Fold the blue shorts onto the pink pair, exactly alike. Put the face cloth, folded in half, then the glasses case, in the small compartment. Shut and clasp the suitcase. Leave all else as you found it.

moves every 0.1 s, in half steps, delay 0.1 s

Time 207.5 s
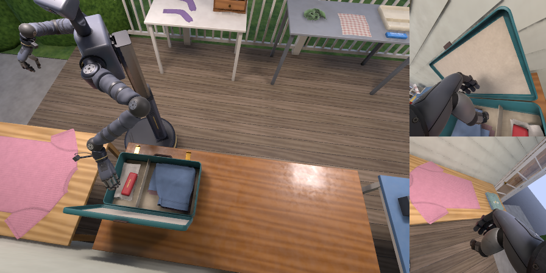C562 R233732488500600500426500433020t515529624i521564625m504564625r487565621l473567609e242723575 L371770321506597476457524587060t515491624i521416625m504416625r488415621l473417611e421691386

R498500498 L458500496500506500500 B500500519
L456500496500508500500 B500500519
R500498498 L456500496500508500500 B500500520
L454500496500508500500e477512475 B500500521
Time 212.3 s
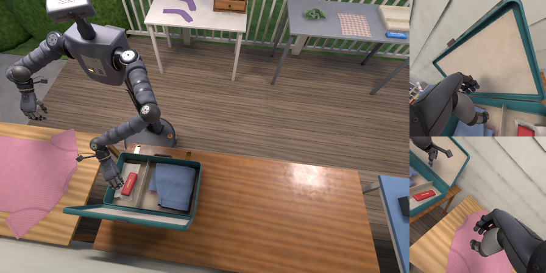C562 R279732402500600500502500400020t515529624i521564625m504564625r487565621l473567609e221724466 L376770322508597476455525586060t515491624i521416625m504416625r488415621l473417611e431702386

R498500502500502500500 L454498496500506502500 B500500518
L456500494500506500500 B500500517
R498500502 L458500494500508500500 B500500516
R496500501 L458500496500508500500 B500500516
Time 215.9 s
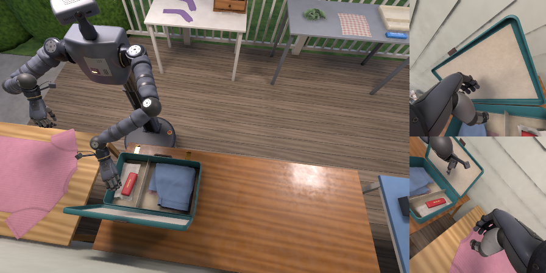C562 R295732392500600500518500402020t515529624i521564625m504564625r487565621l473567609e226723445 L377762319506596473464528589060t515491624i521416625m504416625r488415621l473417611e431702394

L539454477496516497500e542468516
L540454475496516497500
L538454473496516497500
L538456473494516497500
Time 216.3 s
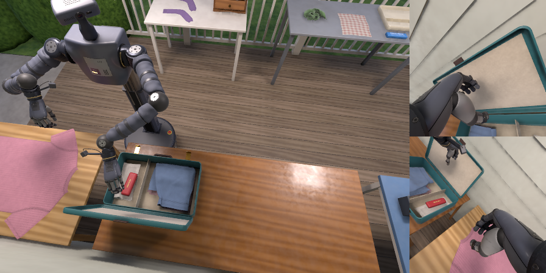C562 R295732392500600500518500402020t515529624i521564625m504564625r487565621l473567609e226723445 L386753313505595469476531592060t515491624i521416625m504416625r488415621l473417611e441696397

L538458471494514497500
L537458469494514497500
L535458468496516499500
L537458467496516499500
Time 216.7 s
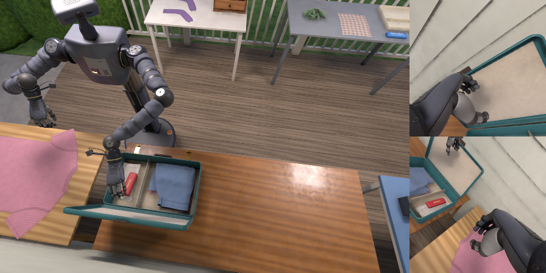C562 R295732392500600500518500402020t515529624i521564625m504564625r487565621l473567609e226723445 L393743307503594465487535593060t515491624i521416625m504416625r488415621l473417611e447693401

L537454463496516499500e513476510
L538454457496514499500
L536456455494514499500
L531460452496516497500
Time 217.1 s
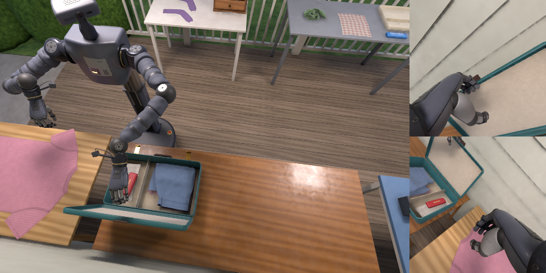C562 R295732392500600500518500402020t515529624i521564625m504564625r487565621l473567609e226723445 L402734298499593463498537593060t515491624i521416625m504416625r488415621l473417611e450688403

L525466449496516497500
L517474448496514499500
L510488445496510499500
L500500443496508499500
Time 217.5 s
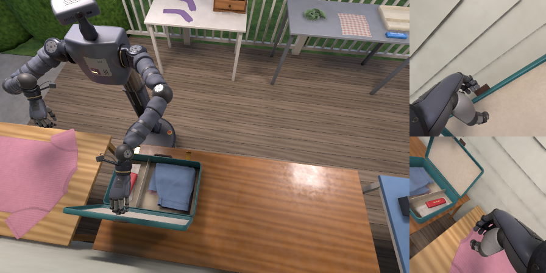C562 R295732392500600500518500402020t515529624i521564625m504564625r487565621l473567609e226723445 L406727286495592460509540591060t515491624i521416625m504416625r488415621l473417611e446687401

L494514443
L492524442
L494534455
L498542473
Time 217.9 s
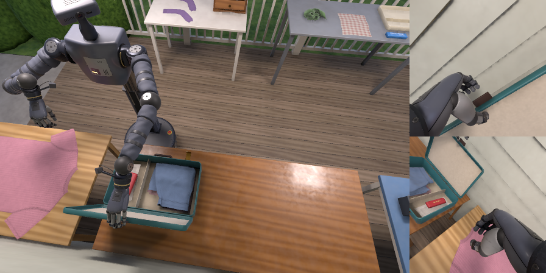C562 R295732392500600500518500402020t515529624i521564625m504564625r487565621l473567609e226723445 L405730274494591460511541591060t515491624i521416625m504416625r488415621l473417611e432692394

L501540492
L503530505
L503516506
L501504504
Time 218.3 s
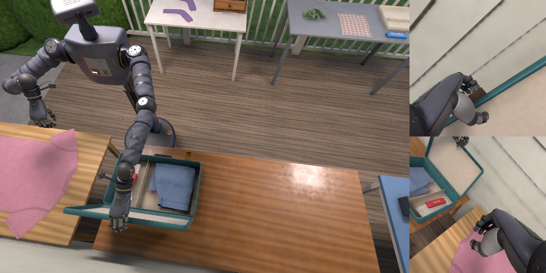C562 R295732392500600500518500402020t515529624i521564625m504564625r487565621l473567609e226723445 L405738273495591459511541591060t515491624i521416625m504416625r488415621l473417611e427698392

hold
hold
L499498504502500498500t500496500i500504500m500504500r500504500
L503496510506500499500t500488500i500512500m500512500r500512500l499504498e508484501
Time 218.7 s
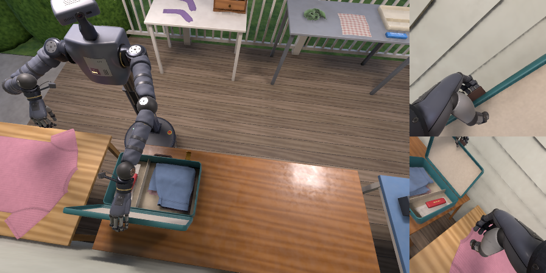C562 R295732392500600500518500402020t515529624i521564625m504564625r487565621l473567609e226723445 L405738273495591459511541591060t515491624i521416625m504416625r488415621l473417611e427698392

L504492517508500499500t500491500i500504500m500502500r500506500l499503498
L503490521510500499500t500499500i500502500m500502500r500502500l499497498
L503492525512500498500t500497500i500504500m500504500r500503500l499500499
L503488525512500498500t501491498i500507499m500505499r500501500l500508500
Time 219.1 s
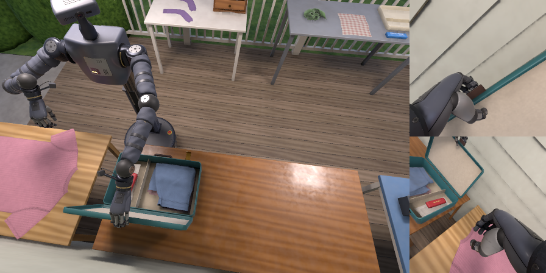C562 R295732392500600500518500402020t515529624i521564625m504564625r487565621l473567609e226723445 L405737277496594466511535593047t515483625i521422625m504421626r488421622l472417609e430695393

L502486527514500498500t502476494i500514498m500508498r500503500
L504486527514500500500t503467489i500517496m500508497r500505499
L504486527514500500500t502479493i500513497m500506498r500504499
L503486525514500498500t498516504i500496501m500499501r500503500l500499500
